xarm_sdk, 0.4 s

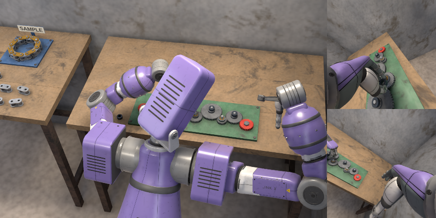R 320 -364 306, 0 0 -100, 100 0 0, 96, tips 15 -12 123, 21 106 124, 4 106 125, -13 107 122. L 469 -2 82, -1 1 -100, -23 97 1, 16, tips 15 -30 124, 24 -61 125, 6 -62 125, -10 -43 56. Base. Camera -677 -318 1390, 63 23 -74, 28 -96 -6
right.set_servo_cartesian([320.2, -364.4, 306.4, -180.0, 0.1, 90.0])
right.set_gripper_position(850)
right.move_thumb(14.9, -12.0, 123.1)
right.move_index(21.1, 105.6, 124.2)
right.move_middle(3.9, 106.3, 125.3)
right.move_ring(-12.5, 106.7, 121.6)
left.set_servo_cartesian([468.9, -2.1, 81.6, 179.6, -0.3, -166.4])
left.set_gripper_position(143)
left.move_thumb(15.1, -30.2, 123.6)
left.move_index(23.9, -60.8, 125.5)
left.move_middle(5.5, -61.9, 125.4)
left.move_ring(-9.9, -42.7, 55.9)
base.move(0.0, 0.0, 0.0)

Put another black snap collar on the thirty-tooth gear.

right.set_servo_cartesian([320.1, -364.2, 306.6, -180.0, 0.0, 90.0])
left.set_servo_cartesian([475.3, -33.0, 74.4, 180.0, -0.1, -166.4])
left.set_gripper_position(13)
left.move_thumb(15.8, -45.3, 118.8)
left.move_index(22.6, -53.4, 123.2)
left.move_middle(5.4, -53.1, 122.0)
left.move_ring(-9.8, -42.3, 56.1)
base.move(0.0, -0.1, 0.0)
